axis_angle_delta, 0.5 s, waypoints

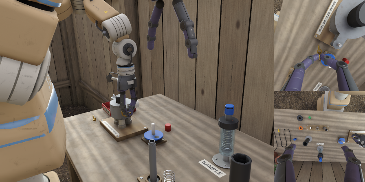R 343 -178 1216, 0 0 -100, 0 100 0, 126, tips 0 -74 146, 0 74 147. L 379 118 942, 0 0 -100, 86 51 0, 0, tips 0 9 145, 0 -6 146. Base. Camera 37 -594 1296, 44 83 -33, 87 -49 -6

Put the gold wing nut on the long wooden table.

right position: 0.0 -0.1 0.0
left position: -3.4 -4.5 -8.7; rotation: 0.01 0.00 -1.00 25.5; thumb: 0.0 -1.0 -0.4; index: 0.0 1.8 -0.9
base: 0.0 0.0 0.0
